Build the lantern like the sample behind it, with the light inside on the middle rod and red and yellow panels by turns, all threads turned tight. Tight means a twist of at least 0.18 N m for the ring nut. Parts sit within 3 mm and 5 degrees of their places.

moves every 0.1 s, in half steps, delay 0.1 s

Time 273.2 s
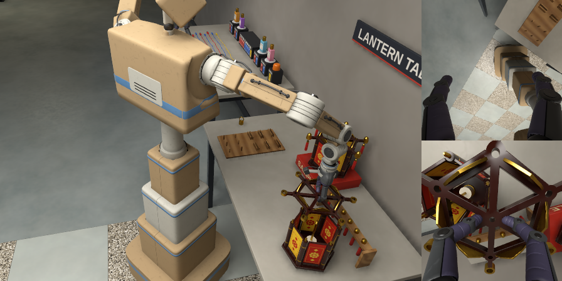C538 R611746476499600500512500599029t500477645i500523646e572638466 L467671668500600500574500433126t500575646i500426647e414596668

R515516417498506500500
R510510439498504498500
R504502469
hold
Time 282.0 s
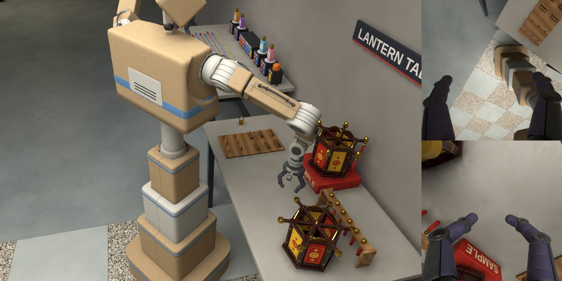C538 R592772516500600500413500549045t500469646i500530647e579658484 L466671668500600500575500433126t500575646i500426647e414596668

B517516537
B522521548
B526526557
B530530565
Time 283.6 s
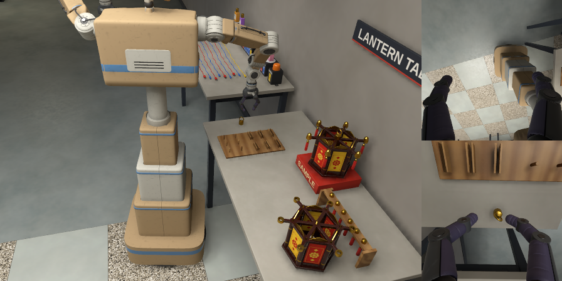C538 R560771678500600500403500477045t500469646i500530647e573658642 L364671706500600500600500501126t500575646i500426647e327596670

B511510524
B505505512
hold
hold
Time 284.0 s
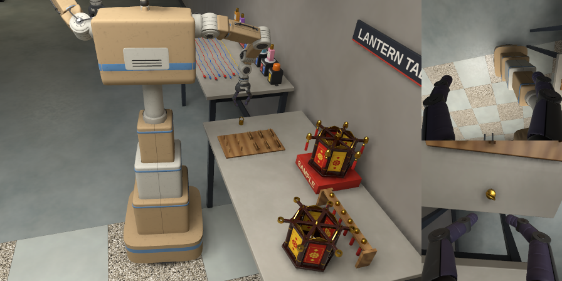C538 R552771689500600500404500472045t500469646i500530647e566658657 L355671705500600500600500507126t500575646i500426647e318596666

hold
hold
hold
hold
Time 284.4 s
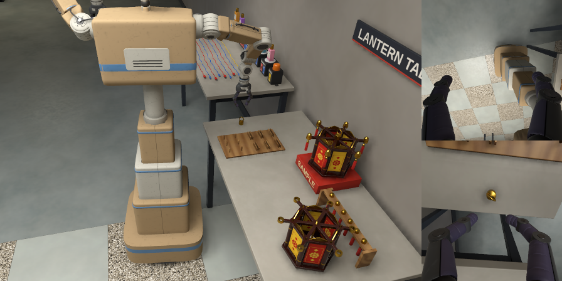C538 R553772689500600500404500472045t500469646i500530647e566658657 L356671705500600500600500507126t500575646i500426647e318596667

hold
hold
R502520491500496500500
R505546487500492500500
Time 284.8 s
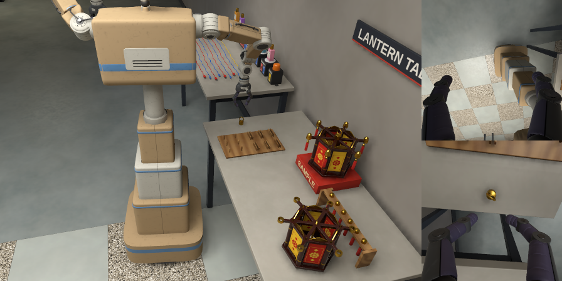C538 R553772689500600500404500472045t500469646i500530647e566658657 L356671705500600500600500507126t500575646i500426647e318596667

R505574483500488500500
R505590483500486500500
R502592489502490500500
R499582494502494500500
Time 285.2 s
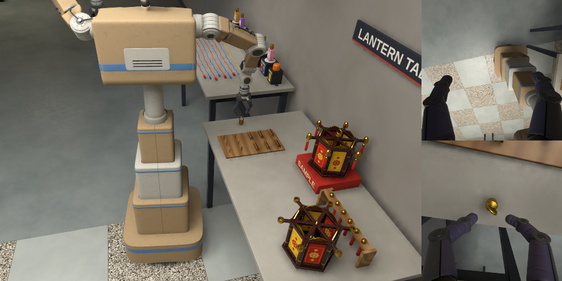C538 R554789686499600499407499463045t500469646i500530647e561667659 L356671705500600500600500507126t500575646i500426647e318596667

R497562496
R498542498
R500520498
hold
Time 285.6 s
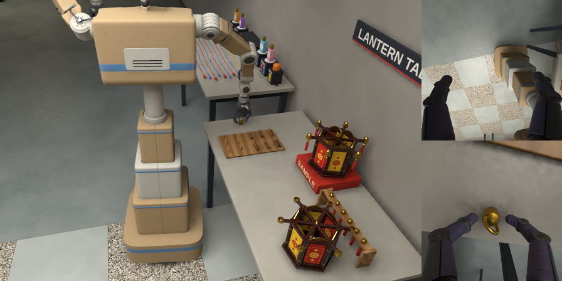C538 R554801686499600500408499462045t500469646i500530647e551679662 L356671705500600500600500507126t500575646i500426647e318596667

hold
hold
R500500498
R500502498t500505500i500495500
hold
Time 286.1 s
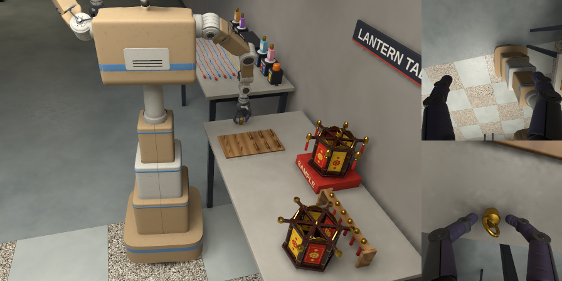C538 R554802686500600500407500462045t500469646i500530647e550680662 L356671705500600500600500507126t500575646i500426647e318596667

Rt500506500i500495500
Rt500506500i500495500
Rt500506500i500495500
Rt500506500i500495500
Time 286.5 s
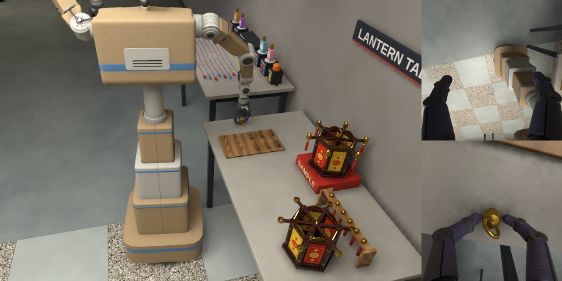C538 R554802686500600500407500462033t500475646i500525647e549681662 L356671705500600500600500507126t500575646i500426647e318596667

Rt500506500i500495500
Rt500505498i500493498
Rt500512495i500480493
Rt500519491i500469486
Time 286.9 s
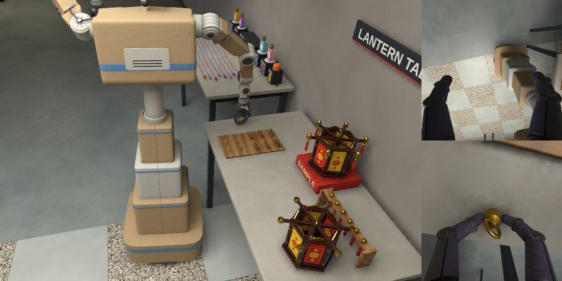C538 R554802686500600500407500462026t500480647i500523647e549681662 L356671705500600500600500507126t500575646i500426647e318596667

R498494498t500521490i500468484
R498478498500498500500t500521491i500468485
R498458498500492500500
R497446496500480500500
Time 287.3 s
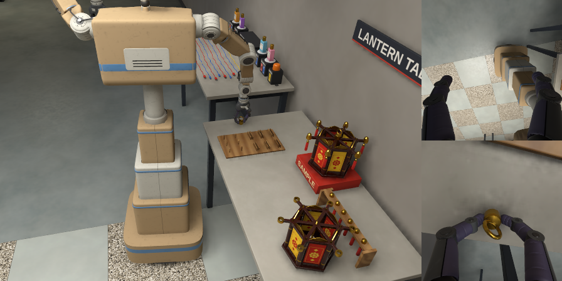C538 R554801686500600500408500462022t500481645i500520646e551680662 L356671705500600500600500507126t500575646i500426647e318596667

R495440495500470500500
R492438491500464500500
R487438488500464500500
R485438487500462500500
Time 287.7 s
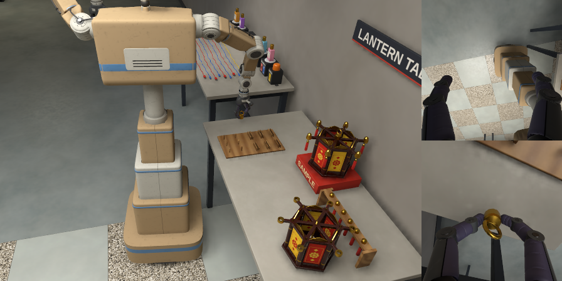C538 R553789685500600500417500445022t500481645i500520646e559669660 L356671705500600500600500507126t500575646i500426647e318596667

R482440483500462500500
R479440480500462500500
R477442478500464502500
R476442481500464502500
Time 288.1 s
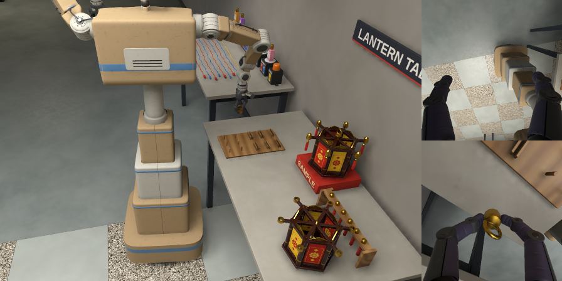C538 R550777682501600500435501424022t500481645i500520646e565660657 L356671705500600500600500507126t500575646i500426647e318596667

R477442478498462500500
R477442480500462500500
R477444478500464500500
R475444479500464500500
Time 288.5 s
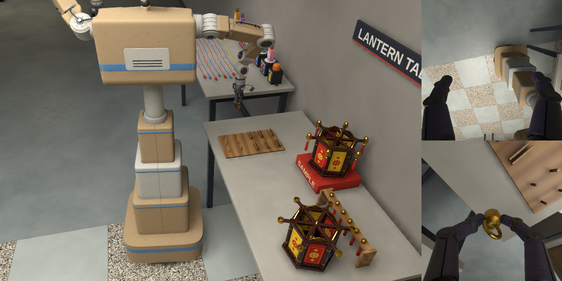C538 R546766678500600500457500410022t500481645i500520646e569652652 L356671705500600500600500507126t500575646i500426647e318596667

R477442478498464500500
R477442478498464500500
R475444479500464500500
R477446478500464500500
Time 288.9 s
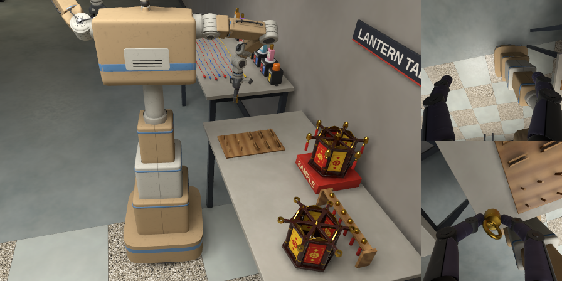C538 R541754674500600500482500402022t500481645i500520646e572646648 L356671705500600500600500507126t500575646i500426647e319596667

R479450480500466500500
R485460485500474500500
R487470488498482500500
R492484493498490500500
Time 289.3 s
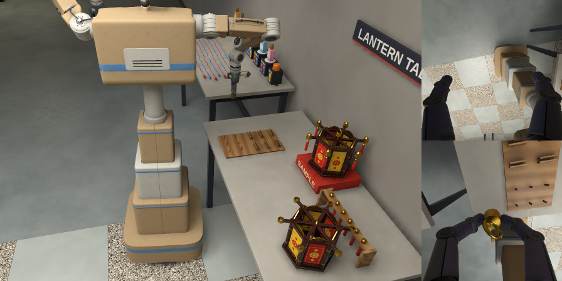C538 R537744670500600501506501400022t500481645i500520646e573642645 L356671705500600500600500507126t500575646i500426647e319596667

hold
R497498496500500500500
hold
R500496498
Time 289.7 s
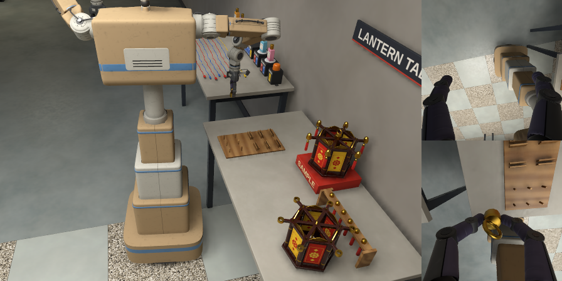C538 R536743670500600500510500401022t500481645i500520646e573641645 L356671705500600500600500507126t500575646i500426647e319596667

R500496498 B498499499
B494496497
B488493494
B483490491
